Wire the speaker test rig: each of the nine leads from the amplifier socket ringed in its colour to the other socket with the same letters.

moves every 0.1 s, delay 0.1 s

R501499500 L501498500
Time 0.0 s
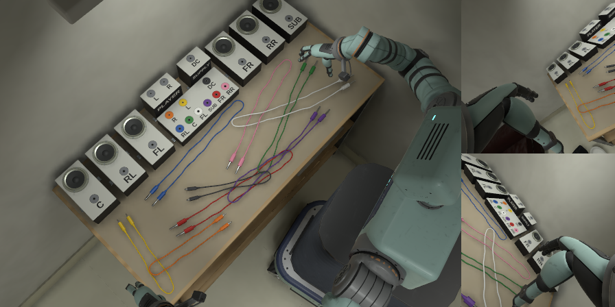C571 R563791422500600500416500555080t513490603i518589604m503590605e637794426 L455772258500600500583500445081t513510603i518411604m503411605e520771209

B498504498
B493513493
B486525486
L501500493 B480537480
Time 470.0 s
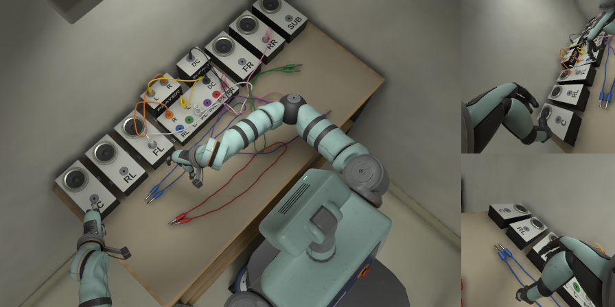C571 R460825352488598482415499553048t512498604i512581604m506536562e547800393 L411800309492597525529526408013t514478590i514443591m506463562e447757210

hold
hold
hold
hold
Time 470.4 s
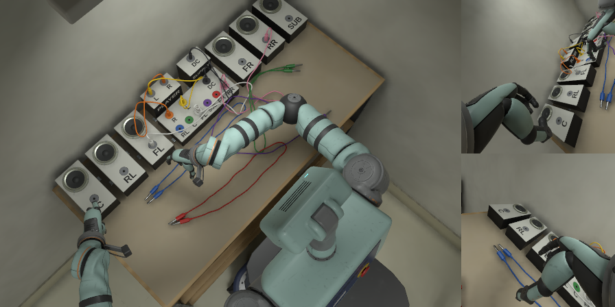C571 R461825353487597481415499553048t512498604i512581604m506536562e546800391 L412799311492597524529526408013t514478590i514443591m506463562e446757209

hold
hold
hold
hold
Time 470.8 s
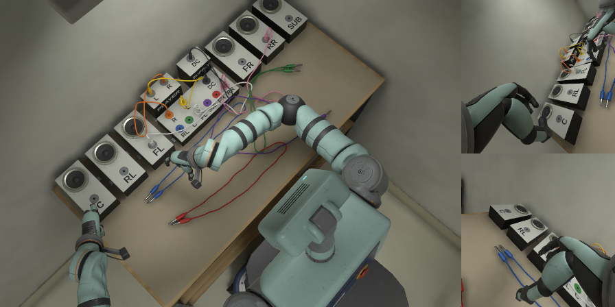C571 R460825352487597481415499553048t512498604i512581604m506536562e545800391 L411800309492597525529526408013t514478590i514443591m506463562e446757208

hold
R500502497498501501500
R498508495496503503500
R495515492492506506500
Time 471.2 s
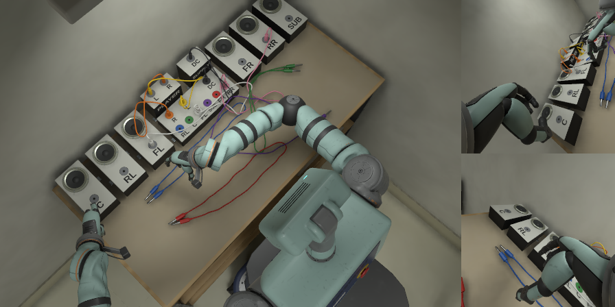C571 R460826351486597479416500554048t512498604i512581604m506536562e545801391 L411800309492597524529526408013t514478590i514443591m506463562e446757208

R494521488489508508500
R493524486488509509500
R492525486488510510500
R493525486488509511500
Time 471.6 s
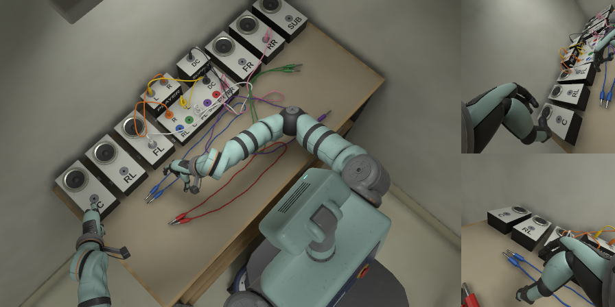C571 R456836346472590466423500564048t512498604i512581604m506536562e547812387 L411800310492597524529526408013t514478590i514443591m506463562e446757208

R494523486490508510500
R495517490493507508500
R497510493495505505500
R500504496
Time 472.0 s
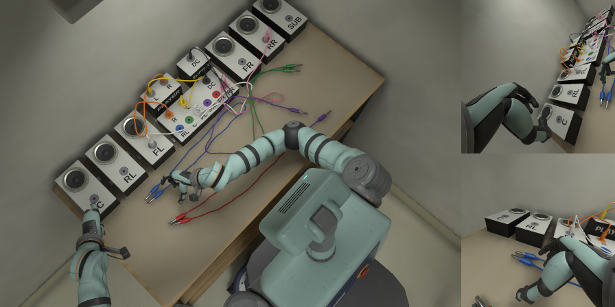C571 R452845341456580459432500573048t512498604i512581604m506536562e550824380 L411800310492597524529526408013t514478590i514443591m506463562e446757208

R501500499499500501500
hold
hold
hold
R497500499497500498500
